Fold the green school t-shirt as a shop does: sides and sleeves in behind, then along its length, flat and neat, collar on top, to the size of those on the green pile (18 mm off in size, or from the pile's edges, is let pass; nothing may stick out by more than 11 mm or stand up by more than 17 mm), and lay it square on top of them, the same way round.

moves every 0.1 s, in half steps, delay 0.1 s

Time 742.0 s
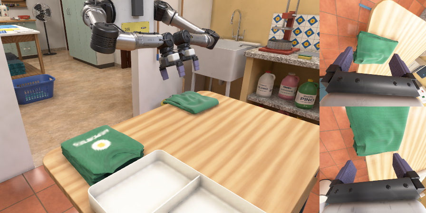C525 R518591531531592476572460443094e445537486 L540590558529592473572460443094e580558632

R475516512482508481500 L483516512484506479500
R478518512482506481500 L485516510486506479500
R481518512482506481500e502524507 L486518509486504479500
R482518511482506481500 L486520509484504479500
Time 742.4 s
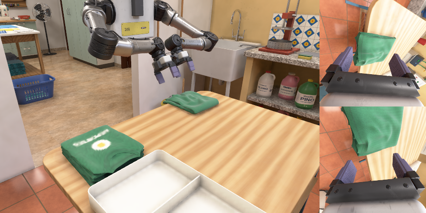C525 R512594534543582462561443445094e444543487 L537594561542582461562443445094e578562632

R482518511481506482500 L489520509484504479500
R483520512481504482500 L489520509482504481500
R483520512479504481500 L490520507479504481500
R485522510479504481500 L490522507479504481500
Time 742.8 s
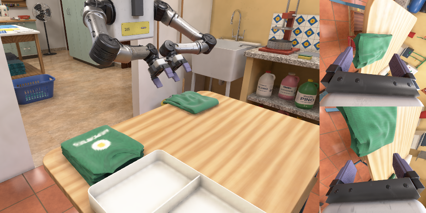C525 R509598536552569450550428452094e445551490 L534598563552569450550428452094e576566634

R485524510481504482500 L490524507481504482500
R486524509481504482500 L489524506481504482500e489516500
R488524510479504481500 L490524505481504482500e489516498
R489526509479504481500e502544524 L493524505479504481500e489518500
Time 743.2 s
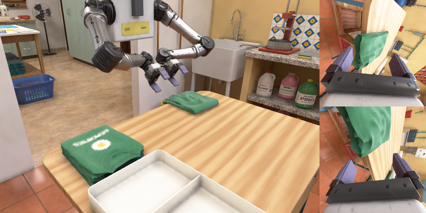C525 R505603538559553439537415463094e447559495 L532603564559553439538415463094e573570634

R490526507481502482500e487552526 L495526506479504481500
R490526507481502482500e478554526 L495526506482504481500
R492528506479504481500e478552529 L494528503481504482500e482528513
R496528504479504481500e478550529 L497528500481504482500e476536526
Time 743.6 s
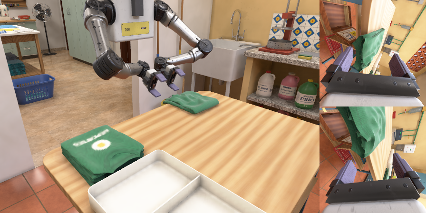C525 R503609540564534431524406475094e443570501 L531609565564534431523406475094e570575635

R499532501481502482500e476546529 L501532501481502482500e473540529
R501536499481500482500e477542528 L504534498479500481500e471538525
R504534493479500481500e477538528 L503534494479500481500e472532512
R510528490481500482500e478534526 L505530491481500482500e479520499
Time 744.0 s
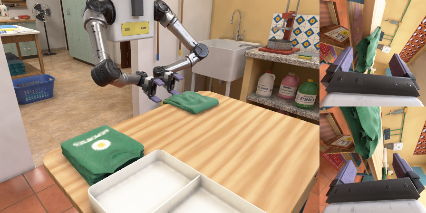C525 R503616540566514427509401490094e438580507 L531616565566514426509401490094e564583640

R514520485488500489500e478526518 L514520485488500489500
R518510481496500496500e478516509 L521510481496500496500
R519502479e483508503 L519502479
R516500482e489504500 L516500482
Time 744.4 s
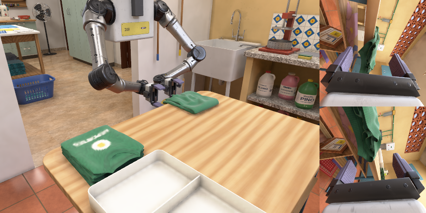C525 R506620537567504426502400497094e434584510 L534620561567504426502400497094e563583639

Re494502500
hold
R500500500
L500502500
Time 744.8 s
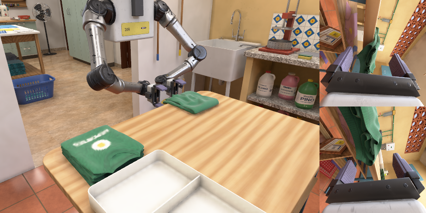C525 R508620535567504426502400497094e433584509 L535620560567504426502400497094e564583638

L501500499
R503500497 L503500497
R505502494e490506505 L505500494
R508502491e486508506 L508500491
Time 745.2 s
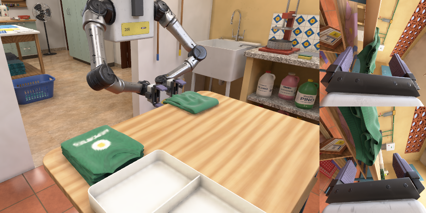C525 R508620534567504426502400497094e432584510 L536620559567504426502400497094e564583638

R510502490497500500500e487506505 L511500488
R512500487 L512502487
R514500485500500500500 L514502485
R515500484 L515500484
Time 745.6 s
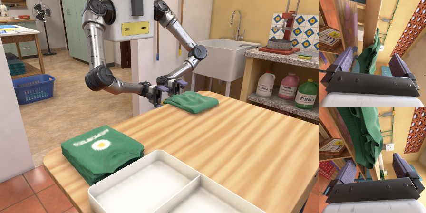C525 R511620532567503426502400498094e431585510 L538620557567504426502400497094e564582637

R514500485 L516500485499500501500
R514500485 L515502487
R514502485 L514502485
R514502485 L514500485
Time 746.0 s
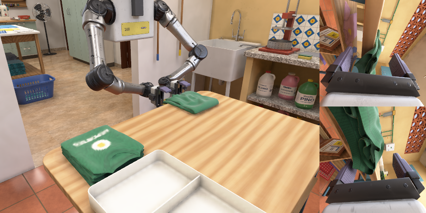C525 R514620529567503426502400498094e432584509 L542621554567504426503400497094e565581636

R511500488 L512500487
R508500491 L508500491
R505502494 L505500494
hold
